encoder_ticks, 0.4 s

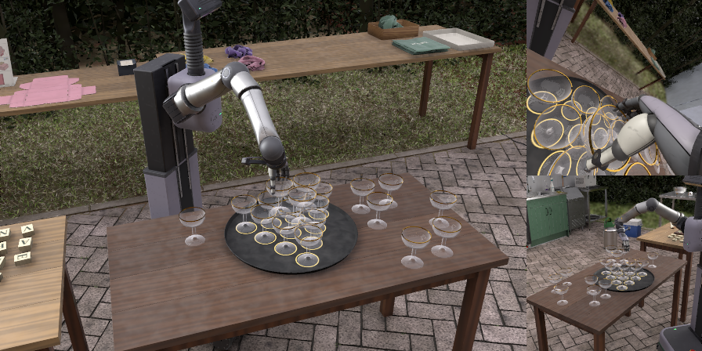R joints 126 2 -35 81 -125 86 30, 477 -260 223, 1 0 -100, -13 99 0, 80, tips 12 -11 103, 18 82 106, 3 83 105, -11 82 102. Torso joints 773. Base. Camera 1033 -1608 1055, -36 80 -48, 92 40 -3
3479,2074,1648,2970,627,3022,2386,80,12,-11,103,18,82,106,3,83,105,-11,82,102,773,0,0,2048

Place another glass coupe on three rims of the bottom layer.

3478,2075,1648,2971,627,3021,2386,81,12,-17,100,18,89,104,3,90,104,-11,90,101,773,0,0,2048
